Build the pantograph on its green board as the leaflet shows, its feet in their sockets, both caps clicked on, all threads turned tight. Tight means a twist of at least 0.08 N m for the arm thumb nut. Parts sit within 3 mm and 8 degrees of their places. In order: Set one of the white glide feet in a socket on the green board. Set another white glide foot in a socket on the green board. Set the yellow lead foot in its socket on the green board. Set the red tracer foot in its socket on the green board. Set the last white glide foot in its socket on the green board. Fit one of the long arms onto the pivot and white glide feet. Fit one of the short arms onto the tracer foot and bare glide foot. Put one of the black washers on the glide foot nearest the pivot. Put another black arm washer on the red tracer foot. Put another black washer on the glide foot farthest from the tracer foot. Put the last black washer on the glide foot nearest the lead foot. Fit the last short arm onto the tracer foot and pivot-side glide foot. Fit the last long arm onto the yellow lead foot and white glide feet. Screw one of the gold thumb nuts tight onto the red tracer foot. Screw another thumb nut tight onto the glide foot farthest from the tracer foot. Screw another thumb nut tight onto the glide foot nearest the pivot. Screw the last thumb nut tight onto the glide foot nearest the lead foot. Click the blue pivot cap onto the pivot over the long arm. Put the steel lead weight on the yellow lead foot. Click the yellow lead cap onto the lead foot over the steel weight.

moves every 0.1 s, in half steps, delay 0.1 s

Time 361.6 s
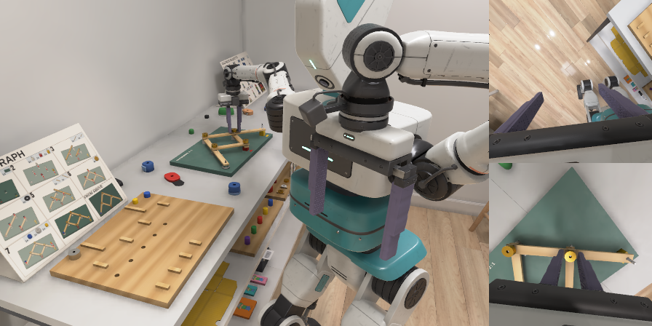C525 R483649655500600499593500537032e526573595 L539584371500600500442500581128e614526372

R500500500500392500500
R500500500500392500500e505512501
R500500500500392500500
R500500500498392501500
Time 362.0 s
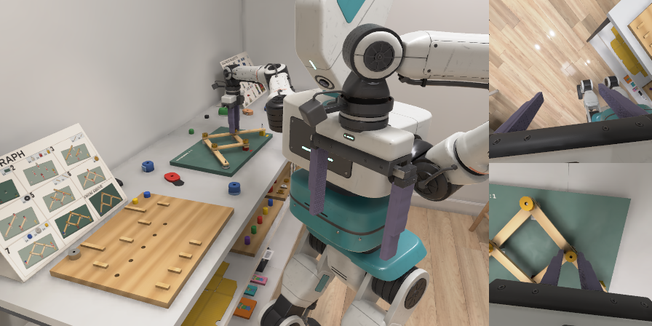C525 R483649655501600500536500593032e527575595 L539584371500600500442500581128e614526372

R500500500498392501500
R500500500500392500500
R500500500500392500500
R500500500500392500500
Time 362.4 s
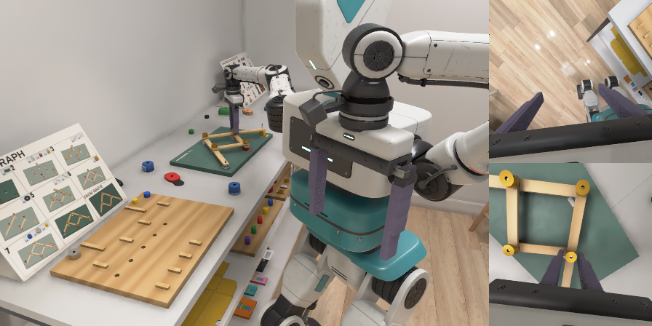C525 R483649655500600500456500590032e527576595 L539584371500600500442500581128e614526372

R500500500500392500500
R500500500500392500500e504508500
R500500500500392500500
R497500499500392500500
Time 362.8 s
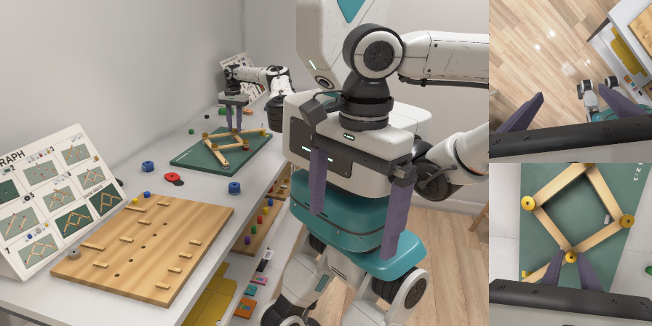C525 R483649655500600500404500529032e528577595 L539584371500600500442500581128e614526372

R500498500500398500468
R500500500500436500500
hold
hold
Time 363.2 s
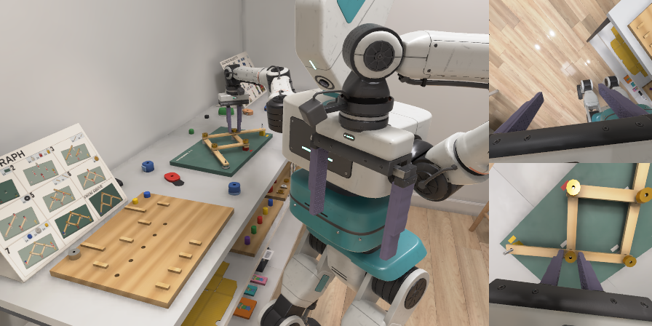C525 R483649655500600500404500471032e528578595 L539584371500600500442500581128e614526372

hold
hold
R500500500500508500500
R500500500500546500500
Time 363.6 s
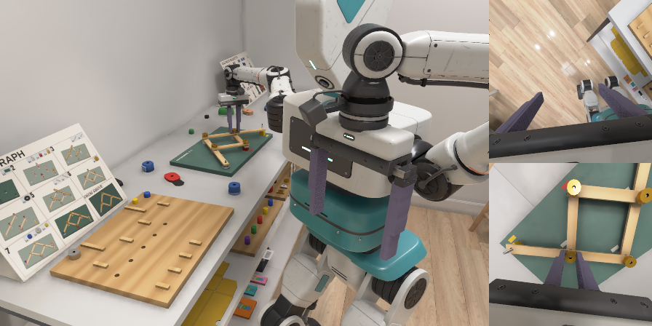C525 R483649655500600500404500472024e528578595 L539584371500600500442500581128e614526372

R500500500500586500500e498500501
R500500500500604500500
R502500499500608500500
R502500499500610500500
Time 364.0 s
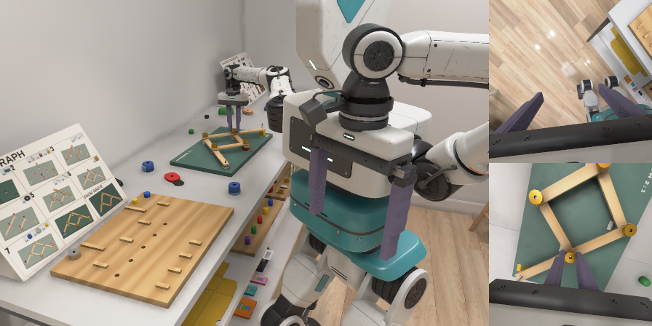C525 R483649655500600500406500534024e528577595 L539584371500600500442500581128e614526372

R502500499500610500500e498498501
R502500499499610498500
R502500499499610498500
R502500499500610500500
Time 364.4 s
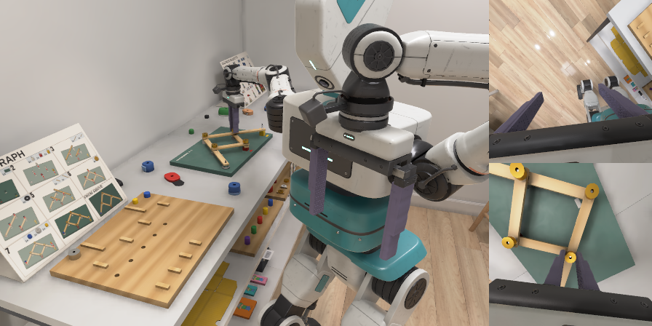C525 R483649655500600500462500593024e528576595 L539584371500600500442500581128e614526372

R502500499500608500500
R502500499500608500500e498498501
R502500499499610498500
R502500499500610500500
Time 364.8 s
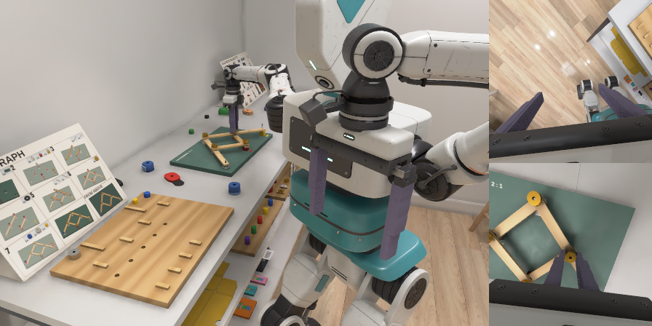C525 R483649655500600500543500590024e527575595 L539584371500600500442500581128e614526372

R502500499500610500500
R502500499500608500500
R502500499499608498500e496500500
R502500499499610498500
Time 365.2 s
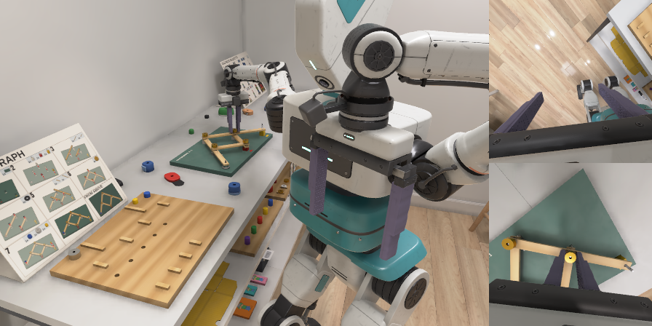C525 R483649655500600500595500530024e527573595 L539584371500600500442500581128e614526372

R500500500500610500500
R502500499500608500500
R500500500500608500500
R500500500500610500500
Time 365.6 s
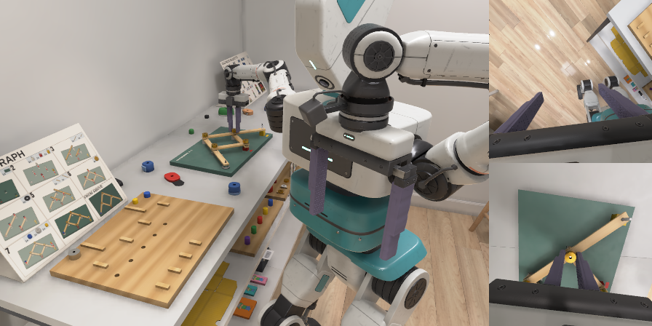C525 R483649655499600500586501450024e526572594 L539584371500600500442500581128e614526372

R500500500500610500500
R500500500500610500500e496494500
R499500498497608499500
R499500498498608501500
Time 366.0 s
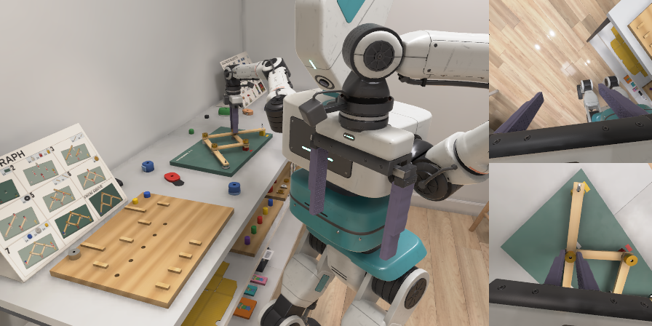C525 R483649656499600500521501402024e526569594 L539584371500600500442500581128e614526372

R501500497500610500500
R502500499500610500500
R500500500499602498500
R500500500499562498500e493502500
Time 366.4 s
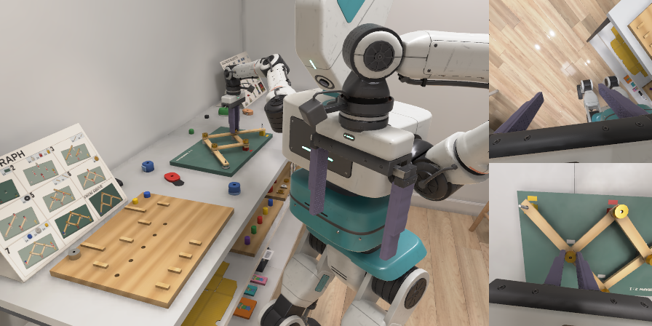C525 R483649655499600501442500418024e524567593 L539584371500600500442500581128e614526372

R500500500500522500500
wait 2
R500500500500500500510
R500500500500500500508
hold
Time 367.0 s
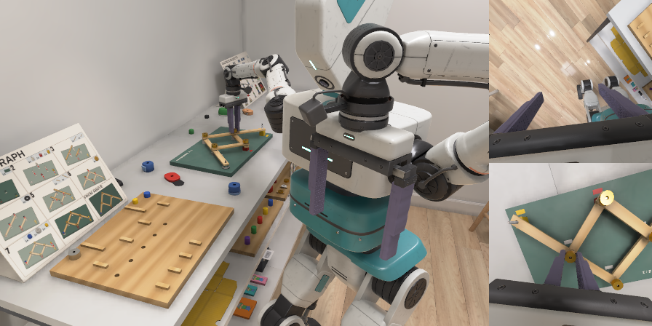C525 R483649655500600501428500431024e524567593 L539584371500600500442500581128e614526372

hold
hold
hold
R500500500500492500500
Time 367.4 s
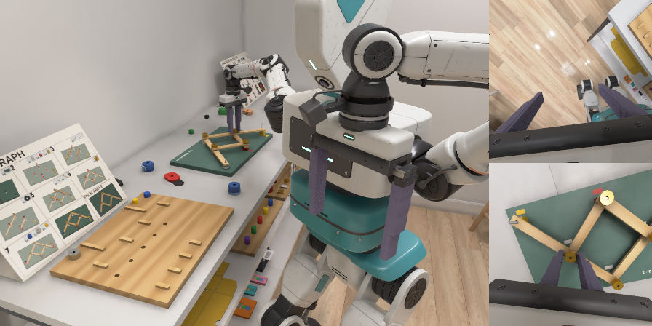C525 R483649655500600501428500431032e524567593 L539584371500600500442500581128e614526372

R500500500500454500500
R500500500500414500500
R500500500500396500500
R500500500500392500500
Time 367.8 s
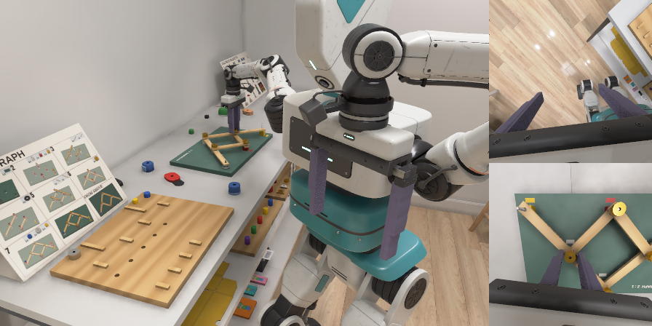C525 R483649655500600500455500411032e524568594 L539584371500600500442500581128e614526372

R500500500500390500500
R500500500500392500500
R500500500500392500500e505512501
R500500500502392499500
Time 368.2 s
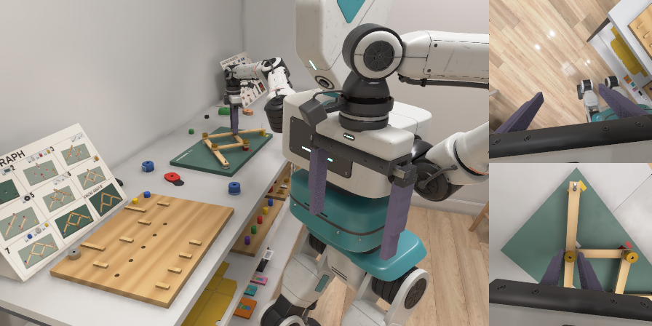C525 R483649655499600500535500406032e525570594 L539584371500600500442500581128e614526372

R500500500502392499500
R500500500500392500500
R500500500500392500500e504512502
R500500500500392500500
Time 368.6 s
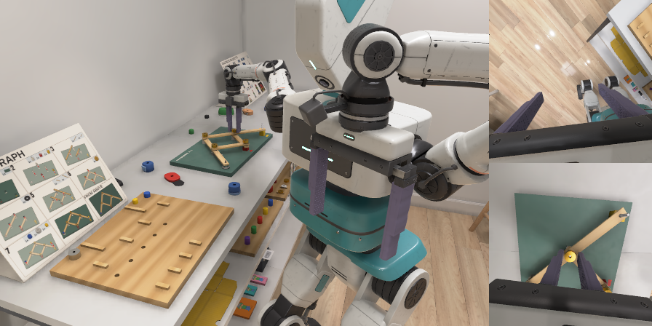C525 R483649655500600500593500462032e526571594 L539584371500600500442500581128e614526372

R500500500500392500500
R500500500500392500500
R500500500500392500500
R500500500500392500500
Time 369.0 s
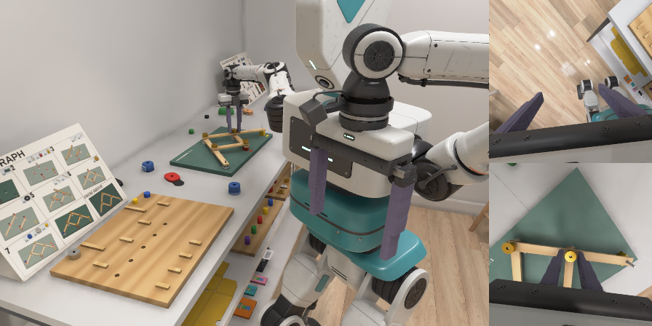C525 R483649655500600500591500542032e527573595 L539584371500600500442500581128e614526372

R500500500500392500500e502514503
R500500500500392500500
R501500502500392500500
R500498500500392500500
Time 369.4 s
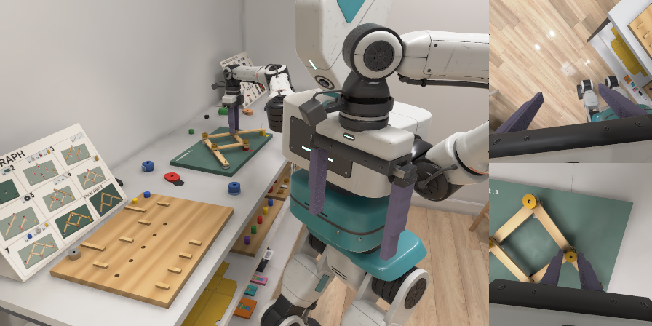C525 R483649655500600500531500595032e527575595 L539584371500600500442500581128e614526372

R499500498500392500500
R500500500500392500500
R500500500500392500500
R500500500500392500500
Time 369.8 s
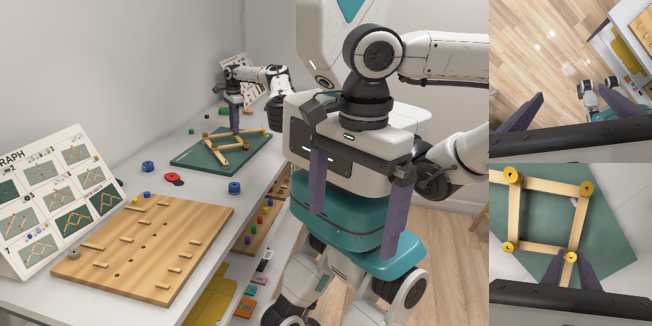C525 R483649655500600500451500587032e528576595 L539584371500600500442500581128e614526372

R500500500499392498500e500512500
R500500500499392498500
R500500500500392500500
R500500500500398500467
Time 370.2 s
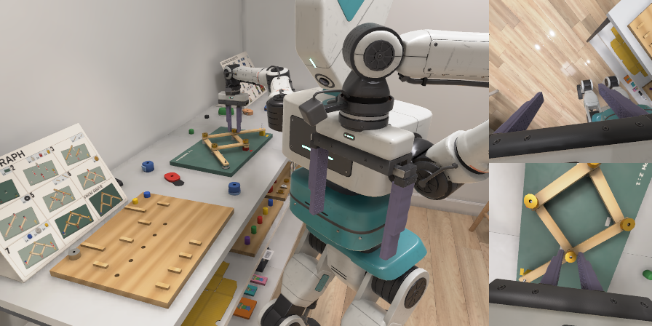C525 R483649655500600500403500524032e528578595 L539584371500600500442500581128e614525372

R500500500500436500500
hold
hold
hold
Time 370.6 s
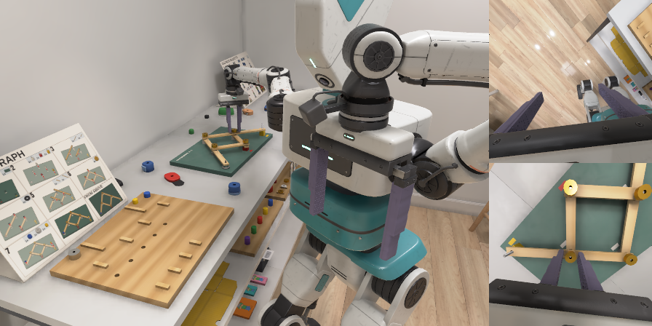C525 R483649655500600500403500475027e528578595 L539584371500600500442500581128e614525372

hold
R500498500500508500500
R500500500500546500500
R500500500500586500500
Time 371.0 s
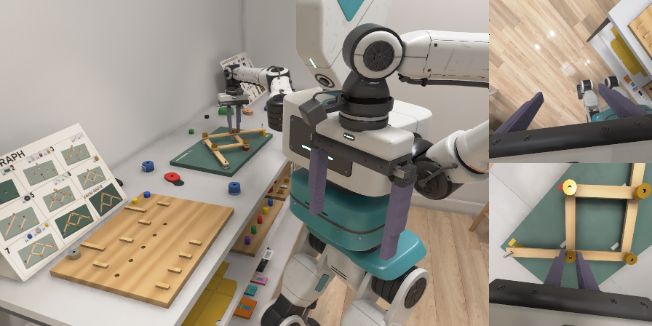C525 R483649655500600500402500478025e528578595 L539584371500600500442500581128e614525372

R502500499500606500500
R502500499500610500500e502498499
R502500499500608500500
R503500501499608498500
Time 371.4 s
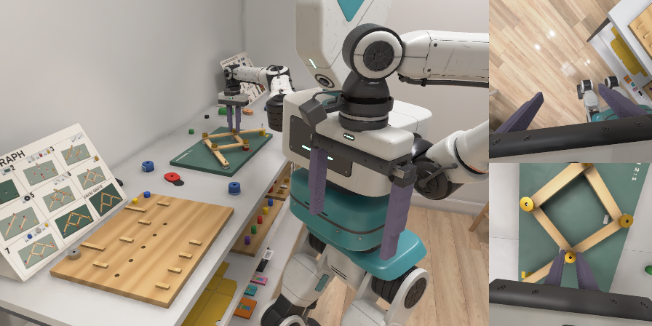C525 R483649655500600500413500549025e528577595 L539584371500600500442500581128e614526372

R503500501499610498500
R502500499499610498500e497500499
R502500499500610500500
R502500499500610500500
